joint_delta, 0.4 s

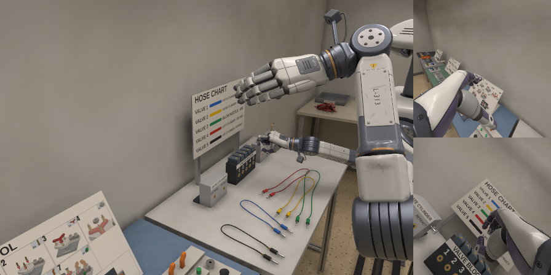R joints 6 28 -25 117 -23 -28 36, 587 -149 206, 81 5 -58, 54 32 78, 9, tips 17 30 107, 18 64 107, 6 43 74, -10 40 66, -21 39 60. L joints -56 86 127 133 77 -107 96, 341 434 615, 73 -16 -67, -41 -88 -24, 96, tips 15 12 123, 21 -106 124, 4 -106 125, -13 -107 122, -28 -104 102. Torso joints 811. Base. Camera 72 1041 773, 52 -77 -37, -83 -56 -1

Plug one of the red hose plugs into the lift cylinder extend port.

R452504525486711383627499t500500500i500500500m500500500r500500500l500500500 L500500500501500500500500 B500500500
